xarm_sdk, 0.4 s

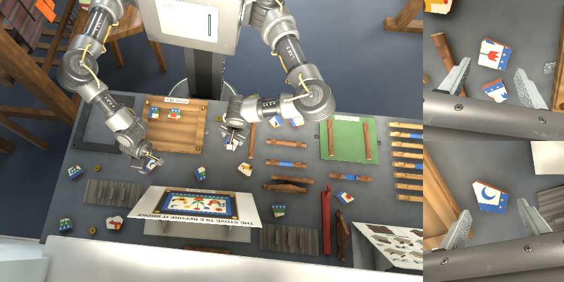R 578 -85 66, 0 0 -100, 100 3 0, 71. L 402 236 71, -1 0 -100, -29 -96 0, 67. Base. Camera 840 232 1179, -34 -7 -94, -21 98 1
right.set_servo_cartesian([577.8, -84.7, 66.1, -179.9, -0.1, 91.5])
right.set_gripper_position(546)
left.set_servo_cartesian([401.7, 235.8, 71.5, 180.0, 0.3, -17.0])
left.set_gripper_position(521)
base.move(0.0, 0.0, 0.0)

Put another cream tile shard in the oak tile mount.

right.set_servo_cartesian([577.7, -84.7, 65.9, -179.9, -0.1, 91.5])
left.set_servo_cartesian([401.6, 235.6, 66.8, 179.8, 0.2, -17.2])
base.move(0.2, 0.0, 0.0)
